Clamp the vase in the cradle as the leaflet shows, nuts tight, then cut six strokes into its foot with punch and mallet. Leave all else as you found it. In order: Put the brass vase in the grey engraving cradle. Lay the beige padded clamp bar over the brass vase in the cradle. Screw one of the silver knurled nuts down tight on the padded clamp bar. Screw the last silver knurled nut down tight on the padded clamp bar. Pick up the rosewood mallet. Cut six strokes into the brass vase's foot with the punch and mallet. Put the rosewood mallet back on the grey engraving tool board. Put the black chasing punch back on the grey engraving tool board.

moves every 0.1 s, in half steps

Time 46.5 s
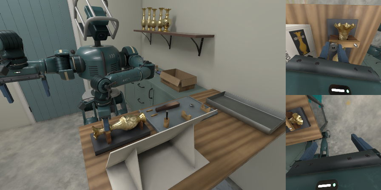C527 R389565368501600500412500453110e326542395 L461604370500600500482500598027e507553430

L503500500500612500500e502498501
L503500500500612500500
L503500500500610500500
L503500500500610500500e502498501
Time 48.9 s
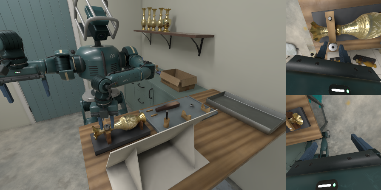C527 R389565368501600500412500453110e326543394 L462604370500600500596500526037e507553430

L499500502500390500500
L500500500500390500500
L500500500500388500500
L500500500500388500500
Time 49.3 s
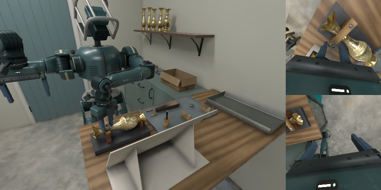C527 R389565368501600500412500453110e326543394 L462604370500600500556500583037e508553430

L500500500500388500500e498496499
L500500500500388500500
L500500500500388500500
L499500502502388501500
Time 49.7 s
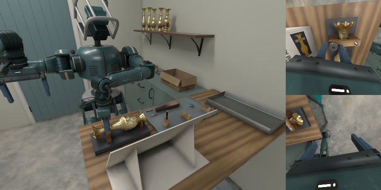C527 R389565368501600500412500453110e326543394 L462604370500600499470501595037e508553430

L500500500502388501500e498498499
L500500500500388500500
L500500500500388500500
Re502500501 L500502500500388500500e500500500
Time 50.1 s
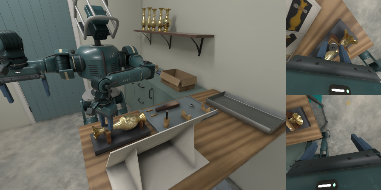C527 R389565368501600500412500453110e326542394 L462604370500600500410500544037e508553430

L501500498500390500500
L500498500500390500500
L500498500502388501500e498500499
L500500500502388501500
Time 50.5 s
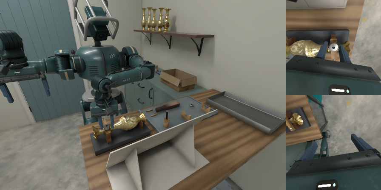C527 R389565368501600500412500453110e326542395 L462604370500600500406500465037e507553430

L500502500500388500500
L499502502500390500500e500498500
Re503506497 L500500500500390500500
L500498500500388500500
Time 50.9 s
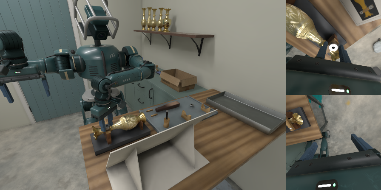C527 R389565369501600500412500453110e326542395 L462604370500600500460500408037e507553430

L500500500500388500500e498498499
L500500500500388500500
L500500500500392500500
L500500500500426500500
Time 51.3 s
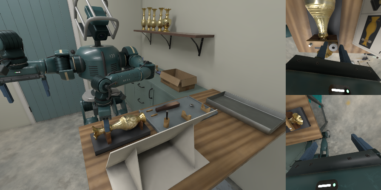C527 R389565368501600500412500453110e326542394 L462604370500600500536500407037e507553430

L500500500500468500500
hold
hold
L500500500500500500463
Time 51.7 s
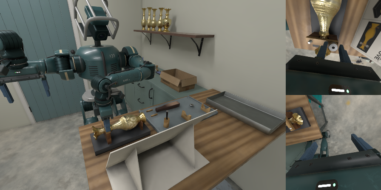C527 R389565368501600500412500453110e326542394 L462604370500600500542500409037e507553430

hold
hold
hold
L500500500500504500500
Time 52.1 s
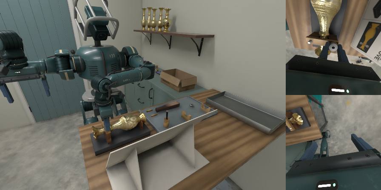C527 R389565368501600500412500453110e326542394 L462604370500600500542500409027e507554430

L500500500500536500500
L500500500500578500500e498496499
L500500500500604500500
L500500500500612500500
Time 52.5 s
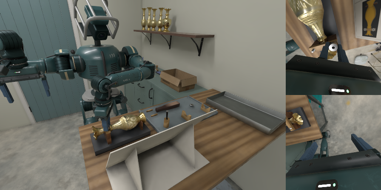C527 R389565368501600500412500453110e326542394 L462604370500600500487500401027e507553430

Re499500502 L500500500500612500500e500498500
L500500500500612500500
L500500500500612500500
L500500500500612500500e498500499
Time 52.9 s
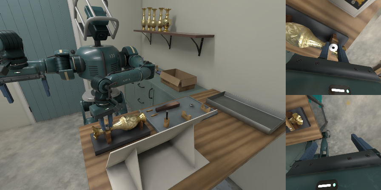C527 R389565368501600500412500453110e326542395 L462604370500600500419500442027e507553430

L502500501500612500500
L502500501500612500500
Re499500502 L502500501500612500500e502496501
L502500501500610500500
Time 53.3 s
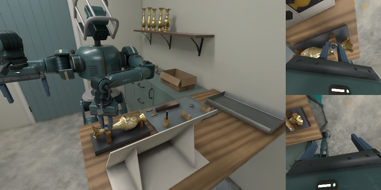C527 R389565368501600500412500453110e326542395 L461604370500600500402500518027e507553430

L502500501500610500500
L502500501500612500500
L502500501500612500500e500498500
Re504508495 L502500501500612500500
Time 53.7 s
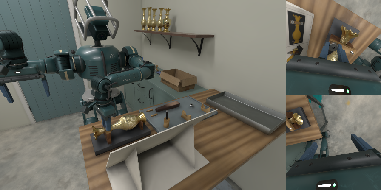C527 R389565368501600500412500453110e326542395 L461604370500600500445500583027e507553430

L502500501500612500500
L503500500500612500500
L503500500500612500500e500498500
L503500500500612500500
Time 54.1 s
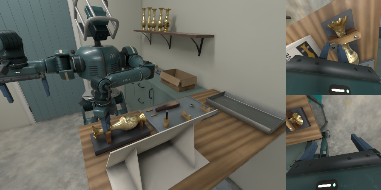C527 R389565368501600500412500453110e326543394 L461604370500600500523500597027e507553430

L503500500500612500500
L503500500500610500500e500498500
L503500500500610500500
L503500500500612500500
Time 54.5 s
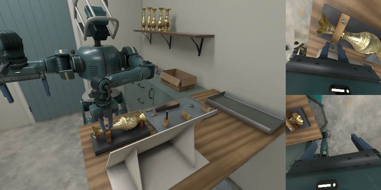C527 R389565368501600500412500453110e326543394 L461604370500600500586500551027e507553430

L503500500500612500500e500496500
L501500498500612500500
L501500498500612500500
L501500498500608500500
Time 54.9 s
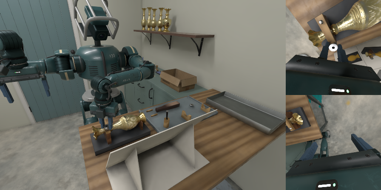C527 R389565368501600500412500453110e326543394 L461604370500600500596500474027e507553430

L501500498500576500500
L501500498500534500500
hold
hold
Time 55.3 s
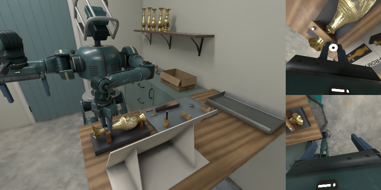C527 R389565368501600500412500453110e326543394 L462604370500600500587500451027e507554430

L501500498500498500514
L501500498500498500510
L500500500
hold
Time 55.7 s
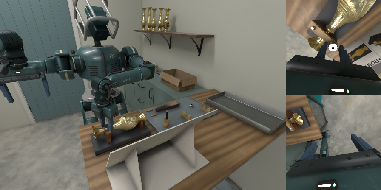C527 R389565368501600500412500453110e326543394 L462604370500600500587500451037e507554430

L499500502500496500500
L500500500500464500500e500496500
L500500500500422500500
Re499498502 L500500500500396500500e502496501
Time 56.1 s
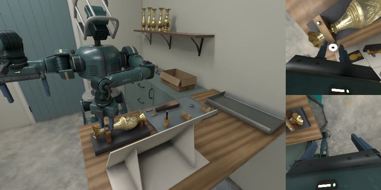C527 R389565368501600500412500453110e326542394 L462604370500600500599500486037e507553430

L500502500500388500500
L500500500500388500500
L500500500500388500500e498500499
L500500500500388500500
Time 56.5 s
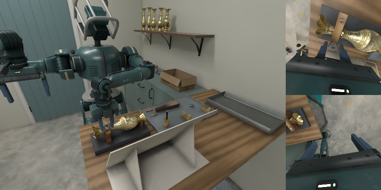C527 R389565368501600500412500453110e326542394 L462604370500600500578500562037e507553430

L500500500500390500500
Re499500502 L500500500500390500500e500496500
L500500500500388500500
L500498500500388500500
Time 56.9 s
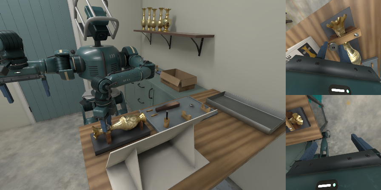C527 R389565368501600500412500453110e326542395 L462604370500600500510500600037e508553430

L500500500500388500500
L500500500500388500500e497498497
L500500500502388501500
L500500500502390501500
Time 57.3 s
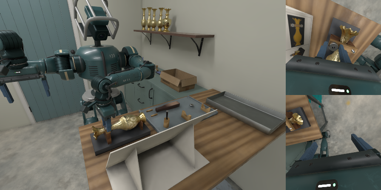C527 R389565368501600500412500453110e326542395 L462604370500600500443500582037e507553430

L500502500500388500500e498500499
L500500500501388498500
L500498500500388500500
L500500500500388500500e502498501
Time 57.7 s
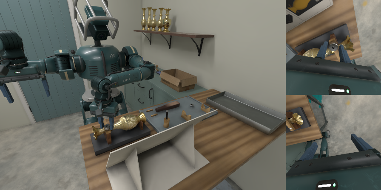C527 R389565368501600500412500453110e326542395 L462604370500600500400500505037e507553430

Re503506497 L500502500500388500500
L500500500500390500500
L500500500500390500500e500500500
L500498500500388500500
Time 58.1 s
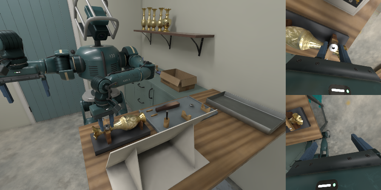C527 R389565368501600500412500453110e326542394 L462604370500600500427500432037e507553430

L500500500500388500500
Re499500502 L499502502500388500500e502498501
L500500500500388500500
L500498500500388500500
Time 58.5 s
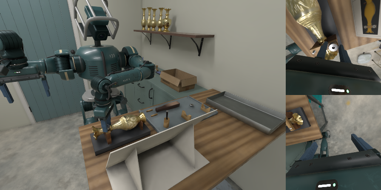C527 R389565368501600500412500453110e326542394 L462604370500600500500500400037e507553430

L500500500500392500500
L500502500500426500500
L500500500500468500500
hold
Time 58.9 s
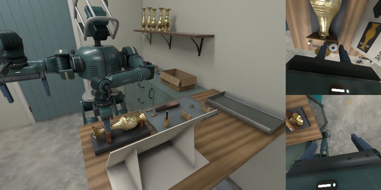C527 R389565368501600500412500453110e326542394 L462604370500600500542500409037e507554430

hold
L500500500500500500463
hold
hold
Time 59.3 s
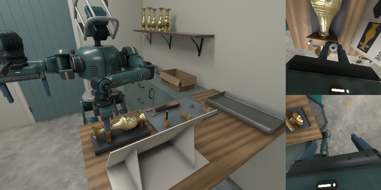C527 R389565368501600500412500453110e326542394 L462604370500600500542500409027e507554430

hold
L500500500500502500500e503494500
L500500500500536500500e502492504
L500500500500580500500
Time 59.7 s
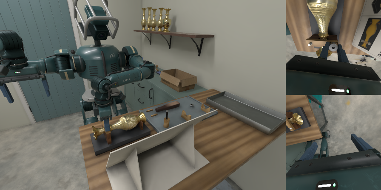C527 R389565368501600500412500453110e326542395 L462604370500600500526500403027e507553430

L500500500500606500500
L500500500499610502500
L500500500499612502500e502496501
L500500500500612500500
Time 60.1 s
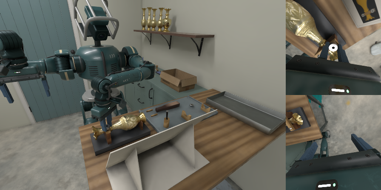C527 R389565368501600500412500453110e326542394 L462604370500600500448500414027e507553430

L500500500500612500500
L500500500500610500500
L500500500500612500500e500500500
L502500501500612500500
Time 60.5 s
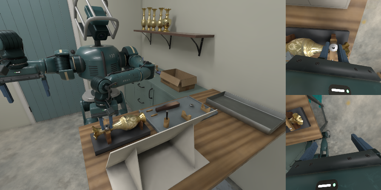C527 R389565368501600500412500453110e326542394 L461604370500600500402500478027e507553430

L502500501500612500500
Re499500502 L502500501500610500500e502496501
L502500501500612500500
L502500501500612500500
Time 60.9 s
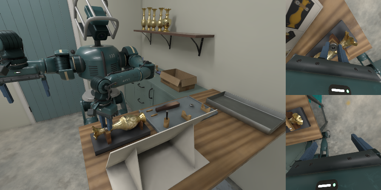C527 R389565368501600500412500453110e326542395 L461604370500600500417500555027e507553430

L502500501500612500500
L502500501500612500500e502498501
Re503506497 L502500501500610500500
L503500500500610500500
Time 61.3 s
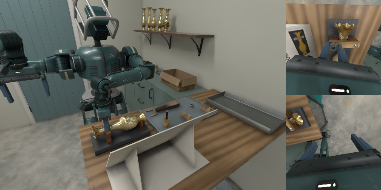C527 R389565368501600500412500453110e326542395 L461604370500600500482500598027e507553430

L503500500500612500500e503498503
L503500500500612500500
L503500500500610500500
L503500500500610500500e502498501
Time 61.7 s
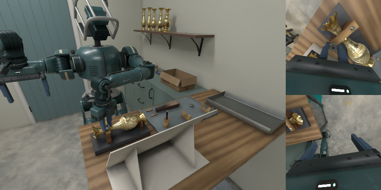C527 R389565368501600500412500453110e326542394 L461604370500600500558500581027e507553430

L503500500500612500500
L503500500500612500500
L503500500500612500500
L501500498500610500500e500496500
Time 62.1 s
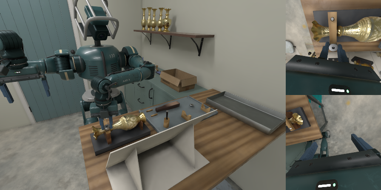C527 R389565368501600500412500453110e326542394 L461605370500600500599500514027e507554430

L501500498500612500500
L501502498500608500500
L501500498500576500500
hold
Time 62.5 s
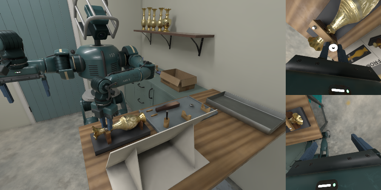C527 R389565369501600500412500453110e326542395 L462605370500600500588500452027e507553430

L501500498500506500500
hold
L501500498500500500514
L501500498500500500510
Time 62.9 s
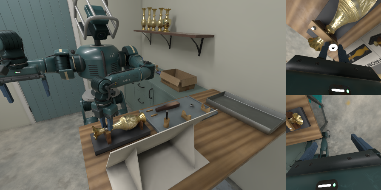C527 R389565368501600500412500453110e326542395 L462605370500600500587500451035e507554430

hold
hold
L499500502500496500500
L499500502500464500500
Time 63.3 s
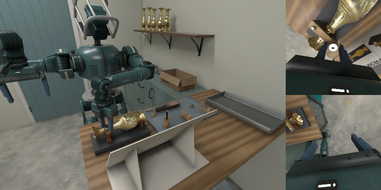C527 R389565368501600500412500453110e326542395 L462605370500600500589500454037e507553430

Re502500501 L500500500500422500500e502496501
L500500500500396500500
L500500500500388500500
L500500500500388500500e502500501
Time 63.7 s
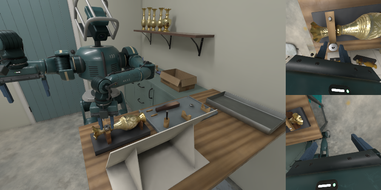C527 R389565368501600500412500453110e326542395 L462605370500600500596500527037e507553430

Re503502497 L500502500500388500500
L500500500500388500500
L500500500500388500500
L500500500500388500500e497496500
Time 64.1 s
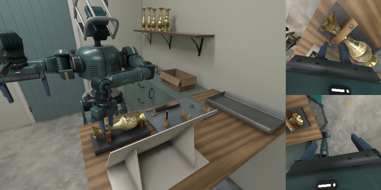C527 R389565368501600500412500453110e326542394 L462605370500600500547500588037e508554430

L500500500500388500500
L500500500500388500500
L500500500502388501500
L500500500502390501500e497498497
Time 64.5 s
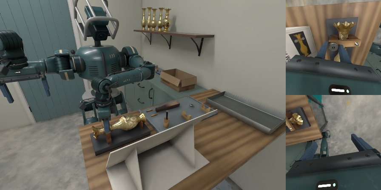C527 R389565368501600500412500453110e326542394 L462605370500600500469500595037e508554430

L500500500500390500500
L500500500500388500500
Re499500502 L500500500500388500500e500498500
L500500500501388498500
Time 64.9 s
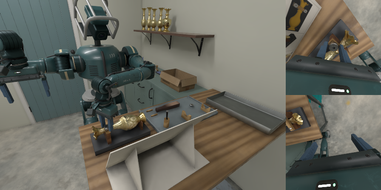C527 R389565368501600500412500453110e326542395 L462605370500600500415500552037e508553430

L500500500500390500500
L500500500500388500500
L500500500500388500500e501498498
Re503506497 L500500500500390500500
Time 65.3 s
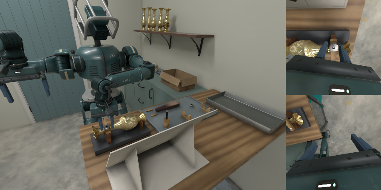C527 R389565368501600500412500453110e326542395 L462605370501600500406500465037e507554430

L500500500500390500500
L500500500502388501500e501500498
L500500500500388500500
L500500500500388500500
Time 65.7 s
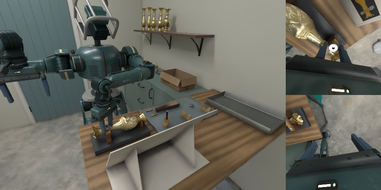C527 R389565368501600500412500453110e326542394 L462605370500600500461500408037e507553430

L499500502500390500500e501500498
L500500500500388500500
L500500500500392500500
L500500500500424500500
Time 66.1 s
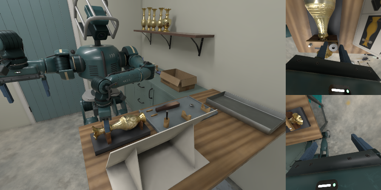C527 R389565368501600500412500453110e326542394 L462605370500600500536500407037e507554430

hold
L500500500500494500500
hold
L500500500500500500463
hold
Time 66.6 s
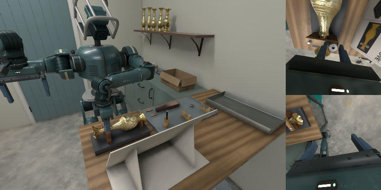C527 R389565368501600500412500453110e326542394 L462605370500600500543500409032e507554430

hold
hold
L500500500500504500500
L500500500500534500500e501492498
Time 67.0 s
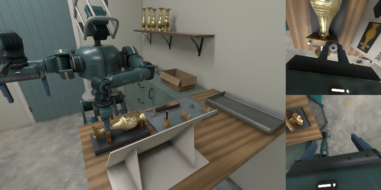C527 R389565368501600500412500453110e326542394 L462605370500600500539500408027e507554430

L500500500500574500500
L500500500500600500500
L500500500500606500500
L500500500499606502500e503498500
